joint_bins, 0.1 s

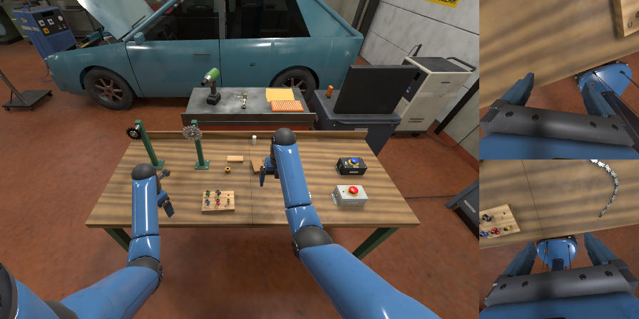R joints -14 40 74 0 -114 -172, 632 -81 203, 1 1 -100, 11 -99 -1, 94. L joints 20 22 85 0 -105 133, 540 381 91, 2 1 -100, -46 -89 -2, 94. Torso joints 761. Camera 112 8 849, 70 7 -71, 10 -100 0

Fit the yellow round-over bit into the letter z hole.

128 129 128 128 127 128 255 128 128 129 128 127 128 255 121
